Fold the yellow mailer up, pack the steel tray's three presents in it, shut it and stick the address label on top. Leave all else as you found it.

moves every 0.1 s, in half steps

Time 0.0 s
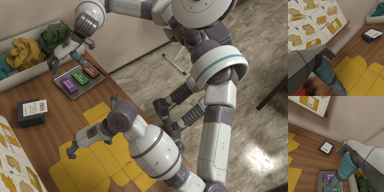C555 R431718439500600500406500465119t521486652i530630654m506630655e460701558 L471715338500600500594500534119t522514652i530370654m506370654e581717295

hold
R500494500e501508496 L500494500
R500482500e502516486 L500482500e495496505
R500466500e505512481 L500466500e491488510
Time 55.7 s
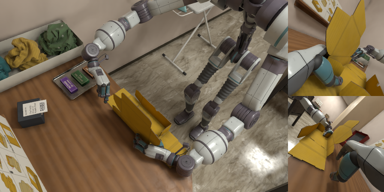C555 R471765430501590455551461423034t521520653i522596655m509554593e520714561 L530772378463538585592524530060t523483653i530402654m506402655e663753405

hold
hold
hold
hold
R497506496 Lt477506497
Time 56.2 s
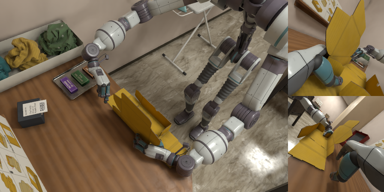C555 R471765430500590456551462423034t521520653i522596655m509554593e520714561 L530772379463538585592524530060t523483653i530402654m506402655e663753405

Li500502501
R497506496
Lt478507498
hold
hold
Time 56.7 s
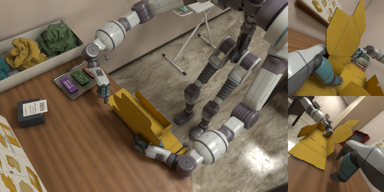C555 R471765430501590456551462423034t521520653i522596655m509554593e520714561 L530772378462538585592524530060t523482654i530402655m506402655e663753405

R500506500509506503500 Li500502499
R502508502519518505500 Lt478507497
R505508503526524508500
R505510503528526508500
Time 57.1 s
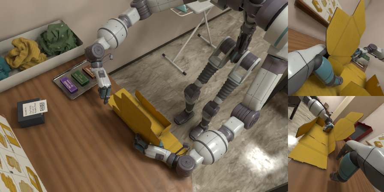C555 R472766432492595470542476412034t521520653i522596655m509554593e518711564 L530772378463538585592524530060t523482654i530402654m506402655e663753405

R505512503530526507500 Lt479507497i501501500
R505512503530526507500
R506512501528526508500
R507512503528526508500 Lt479507497
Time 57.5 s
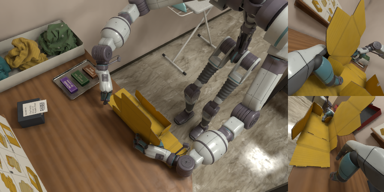C555 R473769433483598493524497403034t521520653i522596655m509554593e515705565 L530772378463538585592524530060t524482653i530402654m506402655e663753405

R507516505525524506500
R507522507523520504500 Li500501500
R514522512515514504500e496494499
R521514519
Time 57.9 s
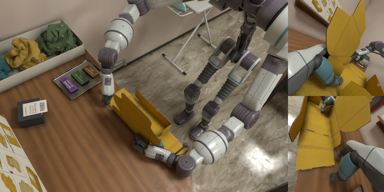C555 R475772436480597509511511401035t521520653i522596655m509554593e513703563 L530772378463538585592524530060t524483653i530402655m506402655e663753405

R522508521502502500500 Li499501500
R517508517502504500500
R512508514502506500500i500499500
R512508512502506498500 Li500502500
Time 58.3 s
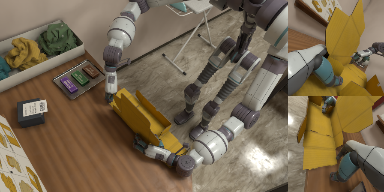C555 R479772440479597510507511401036t521520653i521598655m509554593e514702568 L530772378462538585592524530061t524483653i529402655m506402655e663753405

R503494504500502498500i501497500
R486474488495496497500i501496500
R476470480489486496500 Lt478506497
R480484479481478493500i500499500
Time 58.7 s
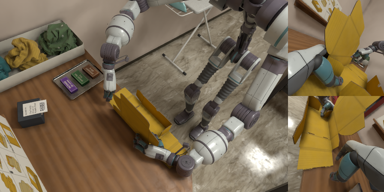C555 R477768438481598503513505401034t521520653i522595655m509554593e514701569 L530772378463538585592524530061t524483653i530402655m506402655e663753405

R483496485477476494500i500501500 Lt478505497
R484498488475474494500
R486500488474474492500
R486500486474474492500 Lt479504498
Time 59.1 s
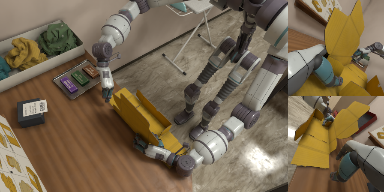C555 R474766435488597481532486406034t521520653i522596655m509554593e515703570 L530772379463538584592524530061t524483653i530402655m506402655e663753405

R483500485475474494500
R484502487475476494500
R486502486475476494500 Li501502500
R484502487477474494500 Lt478503498
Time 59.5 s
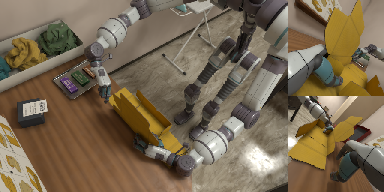C555 R472765431497592461547467418034t521520653i522596655m509554593e518710565 L530772378463538584592524530061t524483653i530402655m506402655e663753405

R488502488483482495500
R495504493491492497500
Lt478503497
R500504498
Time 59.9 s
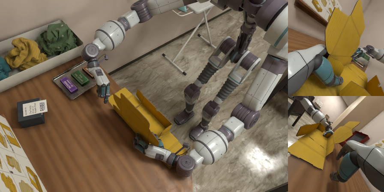C555 R471765430501589455551461424034t521520653i522596655m509554593e519713561 L530772378463538585592524530061t524483654i530402655m506402655e663753405

hold
hold
R516508465495494495500e500508474 Li499501500
R537512441488490492500e507522454
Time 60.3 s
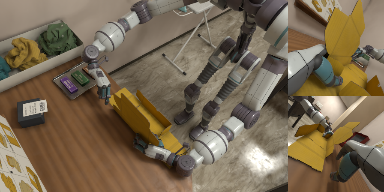C555 R474765426504588453553458426034t521520653i522596655m509554593e519714559 L530772379463538584592524530060t524483653i530402655m506402655e663753405

R552514461491492493500e513524484
R555508503497498494500e515512532 L500520500
R558506531504500497500
R557504535506500501500 L500520502t477502498
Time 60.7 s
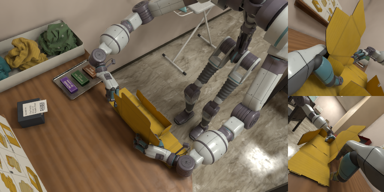C555 R486766427507588452553456427034t521520653i521596655m509554593e522717562 L530772379463538585592524530060t524482653i529402655m506402655e663753405

R560506518512496512500
R563506500518492521500 L498522500i501500500
R557504478521490527500 L498522500t477503497
R549508465521490529500 Li500499500
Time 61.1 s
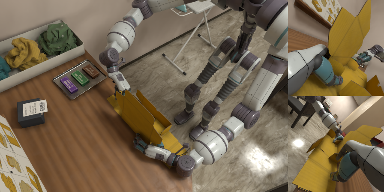C555 R497767427496592462561472426034t521520653i521595655m509554593e520712568 L530772378463538585592524530059t524482654i530403655m506402655e663753405

R545510452517492532500
R537506443512496533500i500501500e481486461 Lt477504497
R525502443505498528500
R512500449502500522500
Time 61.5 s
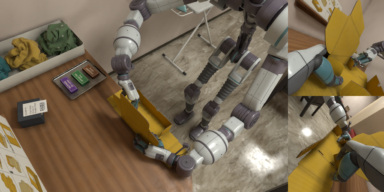C555 R505768417476592470567493427034t521520653i522595655m509554593e517710560 L530772378463538585592524530060t525482653i530401655m506402655e663753405

R501502455501502516500i499501500
R496502466500504510500 Lt476503497
R498502500498504498500 Li501501500
R498502537494504489500 Li501502500
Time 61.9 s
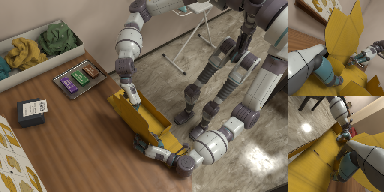C555 R505768413470591470566497425034t521520653i521596655m509554593e517711556 L530773378463538585592524530061t525482653i530401655m506402655e663753405

R491500554496504487500i500501500
R483494558500502488500
R480482562507508491500
R482478574511514492500
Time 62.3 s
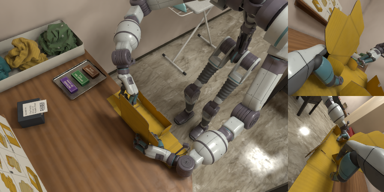C555 R503765426476593472562493421035t521520653i521596655m509554593e517707568 L530773378463538585592524530061t525483653i530401655m506402655e663753405

R488478585513516492500i500499500 Lt475503497
R492484597512514490500e501450577
R494496600511510490500
R498506600509506490500 Li500502500
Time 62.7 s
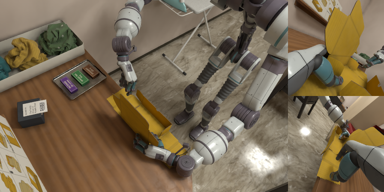C555 R502762448479596482554496416034t521520653i521596655m509554593e518698585 L530773378463538585592524530061t525482653i530401655m506402655e663753405

R521514590507502491500
R541516578505502493500
R560518557505500493500
R567516536 Li500503499
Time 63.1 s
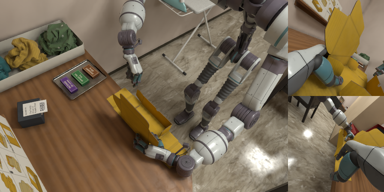C555 R512765463484598485553496415034t521520653i521595655m509554593e522690599 L530772378463538585592524530060t525482653i530401655m506402655e663753405

R562514496 Lt475503497
R548514462502500498500
R517514442499500494500e489534457
R482512442495498493500
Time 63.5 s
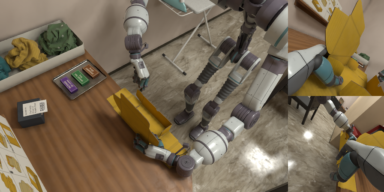C555 R520767456486598484553494415034t521520653i521595655m509554593e522694596 L530772378463538585592524530060t525482653i530402654m506402655e663753405

R457510448494494491500
R451512451496490488500 Li500502500
R453510447500488488500
R460510442504488487500i500501500
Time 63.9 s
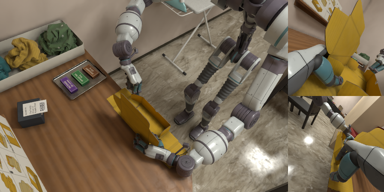C555 R511769446496598482558488420034t521520653i522595655m509554593e520701584 L530772378463538585592524530060t524482653i530402654m506402655e663753405

R475510435508488487500 Li500502501
R491510433510490488500 Lt474502496
R509508434512492488500
R524508439514494488500
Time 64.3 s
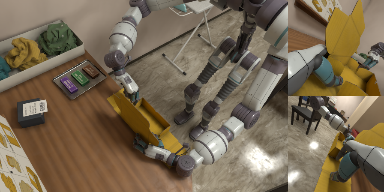C555 R511770432507599489563487424034t521520653i522595655m509554593e516708565 L530772378463538585592524530060t524483653i530402655m506402655e663753405

R537506451514494489500e489508431
R545506466515494491500e491502449
R541504481513496494500
R537504494510498496500i500502500
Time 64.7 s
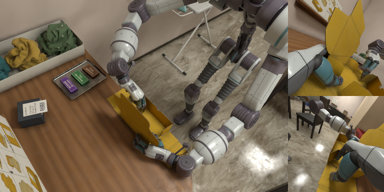C555 R521770427512599499565491425034t521520653i521595655m509554593e515709554 L530772378463538585592524530060t524483653i530402655m506402655e663753405

R533504501508500497500 Li500502499
R527502504506500499500
R496496501502504502500
R464488500497506507500
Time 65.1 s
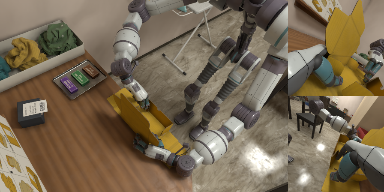C555 R523769428512599501564493424035t521520653i521597655m509554593e515709554 L530772378463538585592524530060t524482653i530402654m506402655e663753405

R446486505491506510500i500499500 Lt474501497
R446488515488506510500
R454490530485510509500
R464490542483514505500 Lt473501497
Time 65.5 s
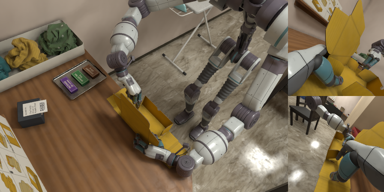C555 R514766431505600493561491421035t521520653i521596655m509554593e515706562 L530772378463538585592524530060t525482653i530402654m506402655e663753405

R482496548481520497500e517486590
R494500548482526489500 Li500501500
R504500548483528483500 Lt473502496
R512502547483528483500
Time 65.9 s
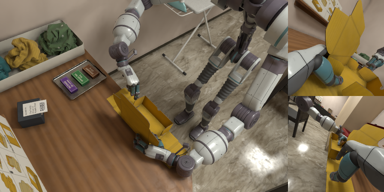C555 R513765442510597477542475413035t521520653i521596655m509554593e520704581 L530772378463538585592524530060t524482654i530402654m506402655e663753405

R528504546481528483500
R544508545481528483500
R552510546481528483500
R555512539481528483500
